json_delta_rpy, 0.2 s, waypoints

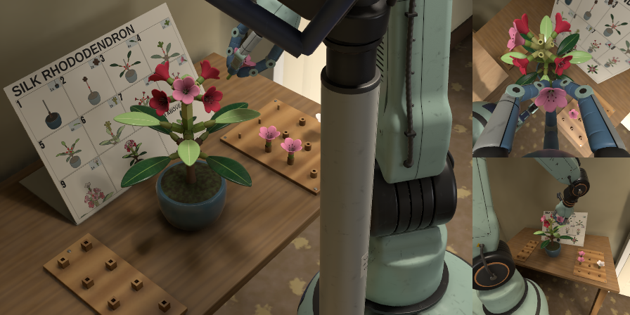R 373 -104 330, 38 44 -82, 32 -89 -33, 6, tips 0 -11 146, 9 5 147, -11 6 146. Base. Camera -293 659 1016, 49 -56 -66, -75 -66 0

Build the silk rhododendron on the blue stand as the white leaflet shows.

{"arm": {"position": {"x": 7.1, "y": 28.2, "z": 16.6}, "rotation": {"roll": 1.8, "pitch": -5.1, "yaw": -1.1}, "grip": 0.00, "thumb": {"thumb_x": 0.0, "thumb_y": 10.6, "thumb_z": -5.6}, "index": {"index_x": -15.8, "index_y": -8.7, "index_z": -9.5}, "middle": {"middle_x": 15.4, "middle_y": -8.4, "middle_z": -9.9}}}
